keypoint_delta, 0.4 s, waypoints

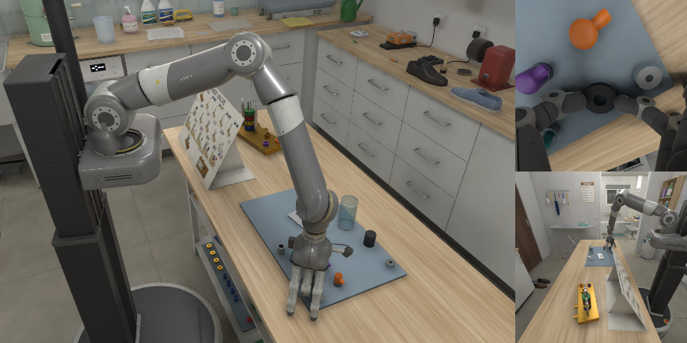R 143 922 798, 0 100 0, -27 0 -96, 33, tips 0 -31 159, 30 108 169, 0 26 160, -30 110 169. Base. Camera 936, 0 57 82, 100 0 0

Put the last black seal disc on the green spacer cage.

R501482501494501483504500515t500517492i500490506m500473486r500490506 B500500500
